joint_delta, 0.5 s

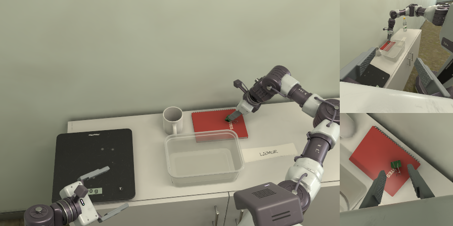R joints 94 88 -91 87 -66 2 -98, 475 -588 69, 44 4 -90, 13 -99 3, 54. L joints 95 52 -61 100 -52 53 -128, 466 83 381, -17 -93 -32, -86 30 -41, 104. Torso joints 629. Camera -62 480 1485, 40 -49 -77, -78 -63 -1

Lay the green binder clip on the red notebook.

R549566579622451418516504 L500499499499500500499500
